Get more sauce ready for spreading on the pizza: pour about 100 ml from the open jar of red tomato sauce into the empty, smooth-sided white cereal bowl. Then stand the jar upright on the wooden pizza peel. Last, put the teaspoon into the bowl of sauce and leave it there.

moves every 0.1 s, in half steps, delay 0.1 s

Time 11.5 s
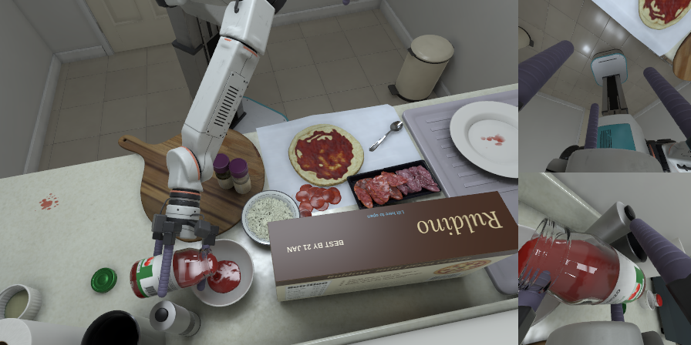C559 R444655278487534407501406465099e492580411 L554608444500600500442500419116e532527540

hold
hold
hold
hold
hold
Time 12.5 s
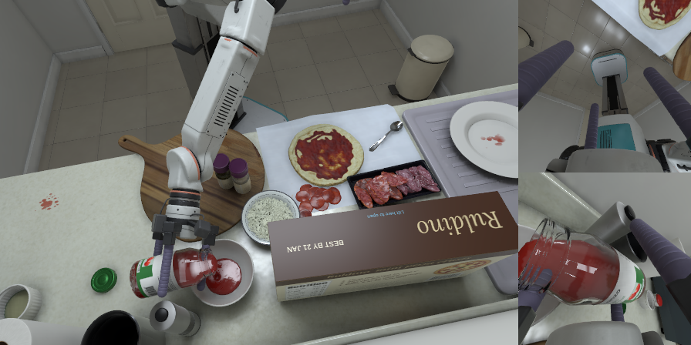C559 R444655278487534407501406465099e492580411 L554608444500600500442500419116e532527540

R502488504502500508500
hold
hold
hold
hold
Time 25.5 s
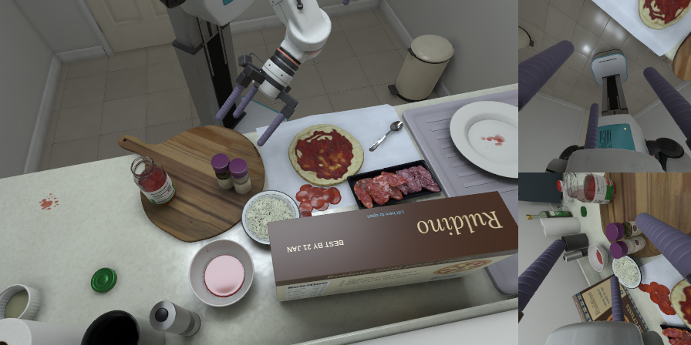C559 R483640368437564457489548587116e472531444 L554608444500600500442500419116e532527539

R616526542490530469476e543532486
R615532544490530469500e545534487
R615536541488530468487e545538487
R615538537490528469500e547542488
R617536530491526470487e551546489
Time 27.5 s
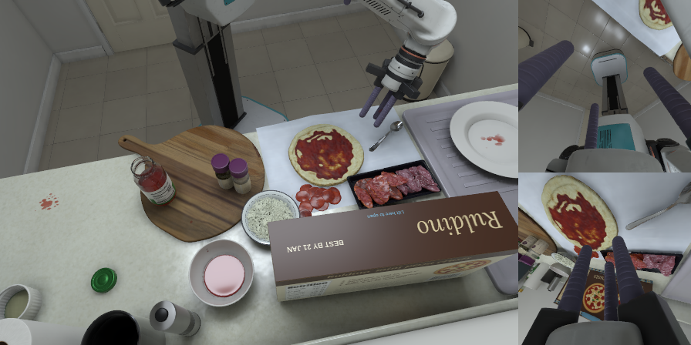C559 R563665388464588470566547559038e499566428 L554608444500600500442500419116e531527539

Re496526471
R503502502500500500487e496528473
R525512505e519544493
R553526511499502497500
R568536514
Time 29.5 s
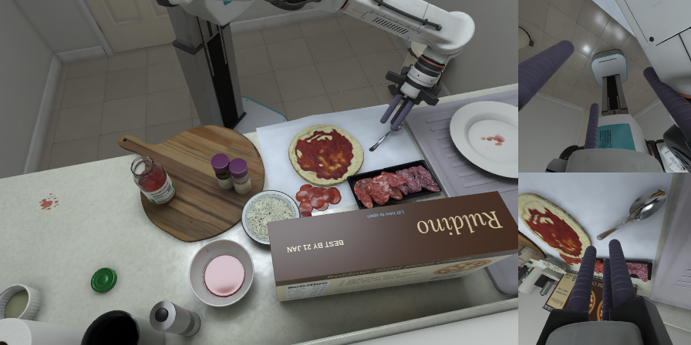C559 R579675390465589470567546558025e509589431 L554608444500600500442500419116e531526539

R480540487499500497500
R482554488
R487556494
R493544500
R497524501
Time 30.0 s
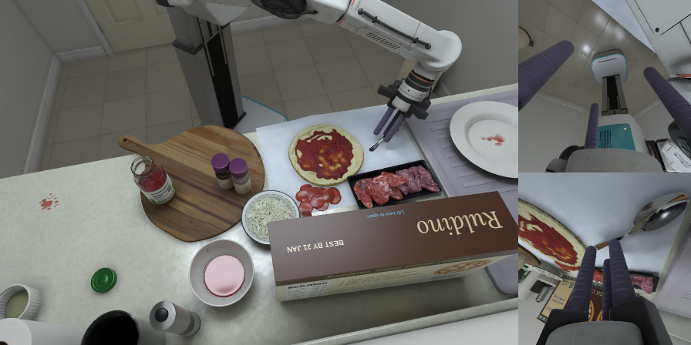C559 R576688387466589470568545558025e508594427 L554608444500600500442500419116e531526539

R498510503
hold
R496504502500500500475
hold
hold
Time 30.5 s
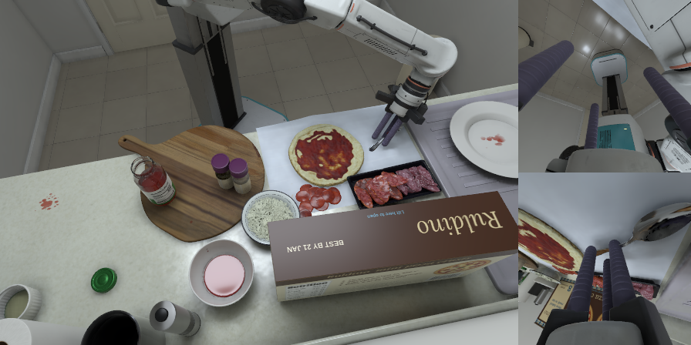C559 R576689387466589470568545558024e509595427 L554608444500600500442500419116e531526539

hold
R496502502
hold
hold
hold
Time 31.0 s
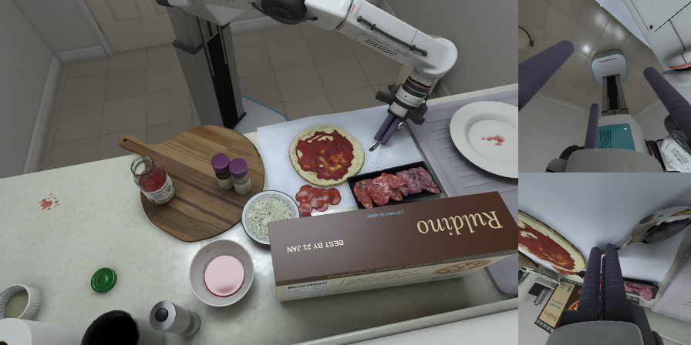C559 R576689387466589470568545558010e509595427 L554608444500600500442500419116e531526539

hold
hold
hold
hold
hold
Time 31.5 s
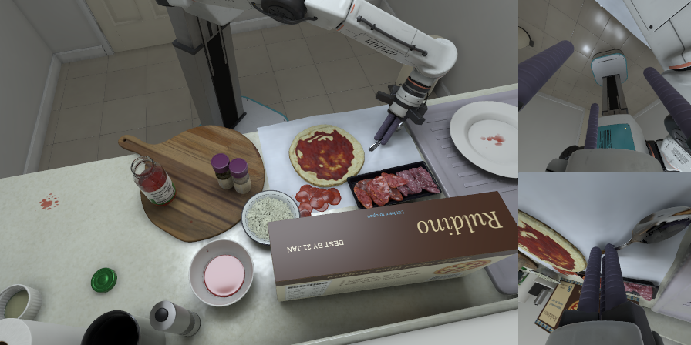C559 R576689387466589470568545558009e509595427 L554608444500600500442500419116e531526539

hold
hold
hold
hold
hold
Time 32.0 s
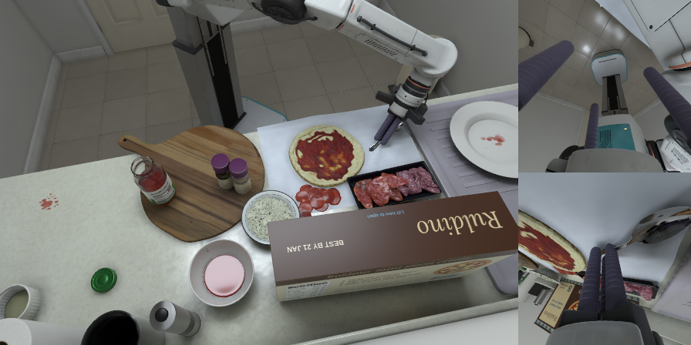C559 R576689387466589470568545558009e509595427 L554608444500600500442500419116e531526539

hold
hold
hold
hold
hold
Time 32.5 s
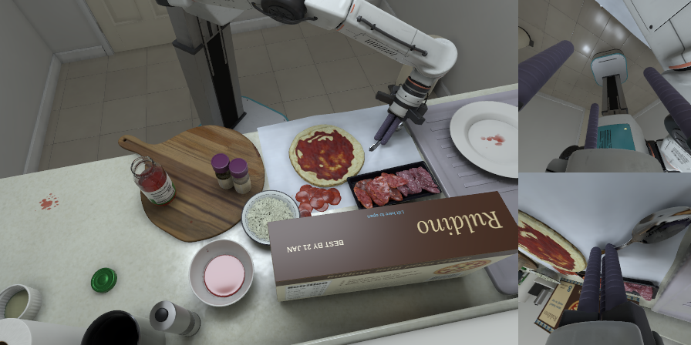C559 R576689387466589470568545558009e509595427 L554608444500600500442500419116e531526539

hold
hold
hold
hold
hold
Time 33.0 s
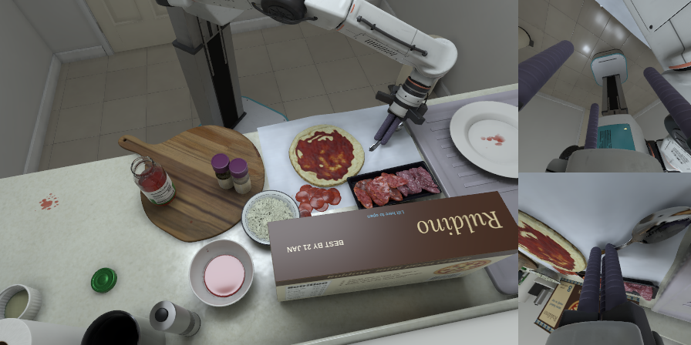C559 R576689387466589470568545558009e509595427 L554608444500600500442500419116e531526539

hold
hold
hold
hold
hold
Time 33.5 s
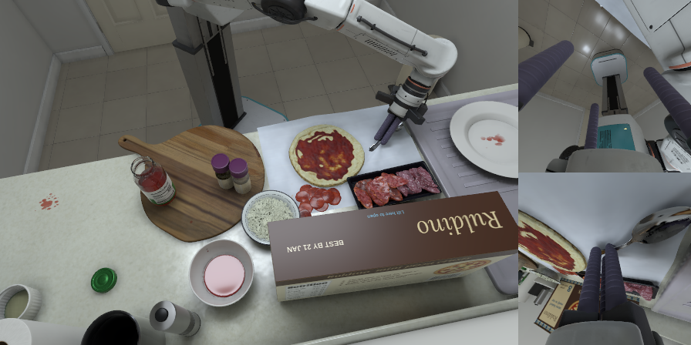C559 R576689387466589470568545558009e509595427 L554608444500600500442500419116e531526539

hold
hold
hold
hold
hold
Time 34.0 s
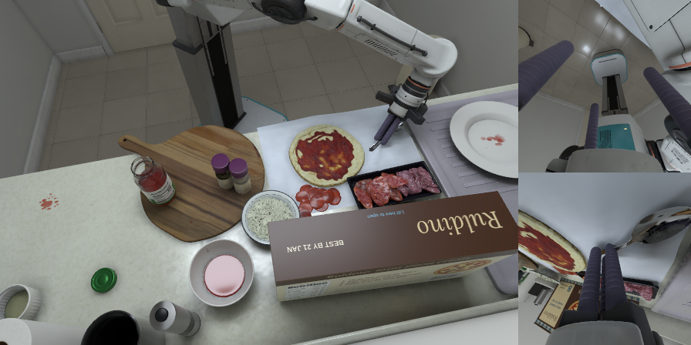C559 R576689387466589470568545558009e509595427 L554608444500600500442500419116e531526539

hold
hold
hold
hold
hold
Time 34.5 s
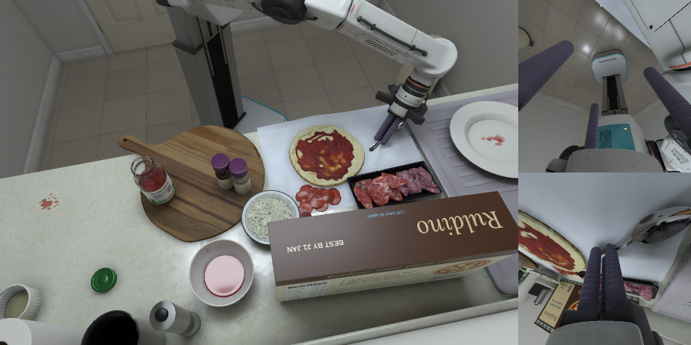C559 R576689387466589470568545558009e509595427 L554608444500600500442500419116e531526539

hold
hold
hold
hold
hold
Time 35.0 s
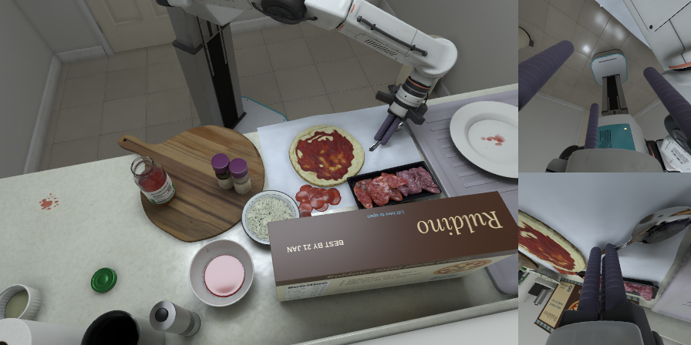C559 R576689387466589470568545558009e509595427 L554608444500600500442500419116e531526539

hold
hold
hold
hold
hold
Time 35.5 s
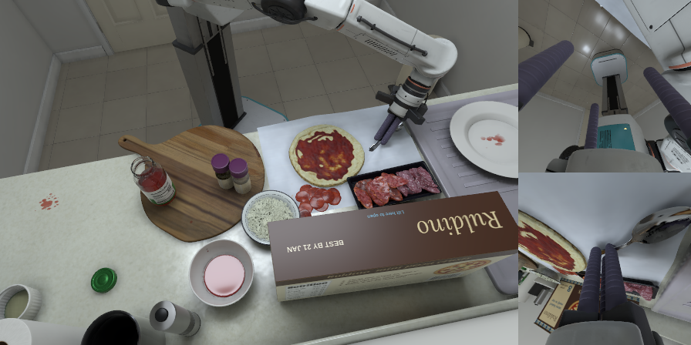C559 R576689387466589470568545558009e509595427 L554608444500600500442500419116e531526539

hold
hold
hold
hold
hold
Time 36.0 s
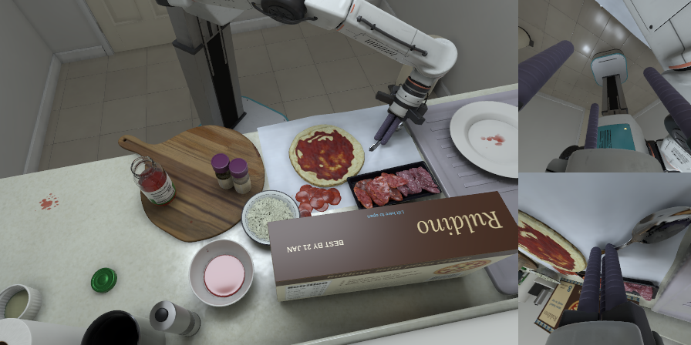C559 R576689387466589470568545558009e509595427 L554608444500600500442500419116e531526539

hold
hold
hold
hold
hold
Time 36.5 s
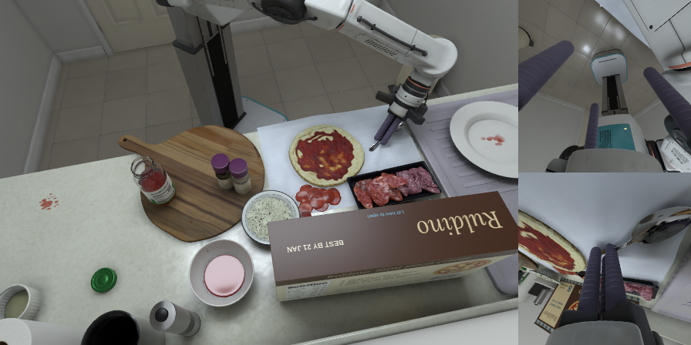C559 R576689387466589470568545558009e509595427 L554608444500600500442500419116e531526539

hold
hold
hold
hold
hold
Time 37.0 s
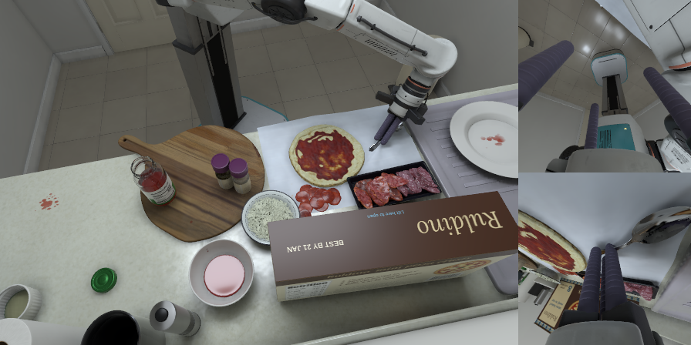C559 R576689387466589470568545558009e509595427 L554608444500600500442500419116e531526539

hold
hold
hold
hold
hold
